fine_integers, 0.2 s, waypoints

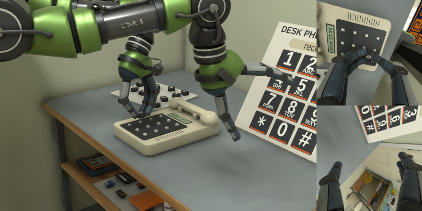R 534 -300 1011, 72 -12 -68, 67 -12 73, 126, tips 0 -75 146, 12 74 147, -12 74 147. L 394 -4 924, 5 -4 -100, -95 -32 -3, 14, tips 0 17 145, 12 -15 147, -12 -15 147. Base. Camera 23 -1002 1339, 36 86 -35, 92 -40 -3
53365,-30016,101136,18624,15594,6823,12610,0,-7493,14555,1151,7372,14670,-1152,7373,14670,39381,-356,92417,25489,-18313,938,1434,0,1666,14514,1151,-1476,14656,-1152,-1481,14657,0,0,0

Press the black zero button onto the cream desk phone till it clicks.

53356,-30025,101140,18617,15599,6829,12610,0,-7483,14560,1151,7360,14675,-1151,7360,14675,38583,-1572,91397,24455,-19719,26,0,0,796,14203,1152,-861,14433,-1152,-754,14389,1,8,1
